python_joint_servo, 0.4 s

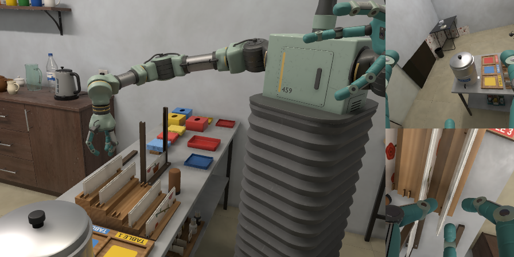R joints 67 61 -76 67 -126 96 -131, 505 -525 220, -1 1 -100, 29 -96 -1, 39, tips 0 -28 146, 24 14 146, -24 14 146. L joints 59 59 -3 141 -122 93 -77, 422 210 656, 74 -61 -29, -59 -79 15, 142, tips 0 82 147, 71 -41 147, -71 -41 147. Torso joints 497. Base. Camera 957 450 694, -64 -69 -34, -75 66 4
right.servo_j([1.171, 1.070, -1.327, 1.175, -2.200, 1.678, -2.287])
right.gripper.move(0.039)
right.move_thumb(0.000, -0.028, 0.146)
right.move_index(0.024, 0.014, 0.146)
right.move_middle(-0.024, 0.014, 0.146)
left.servo_j([1.028, 1.027, -0.057, 2.457, -2.133, 1.625, -1.336])
left.gripper.move(0.142)
left.move_thumb(0.000, 0.082, 0.147)
left.move_index(0.071, -0.041, 0.147)
left.move_middle(-0.071, -0.041, 0.147)
torso.move(0.497)
base.move(0.000, 0.000, 0.000)

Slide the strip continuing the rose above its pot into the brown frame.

right.servo_j([1.151, 1.019, -1.347, 1.082, -2.171, 1.607, -2.503])
right.move_middle(-0.023, 0.014, 0.147)
left.servo_j([1.028, 1.027, -0.056, 2.458, -2.132, 1.625, -1.335])
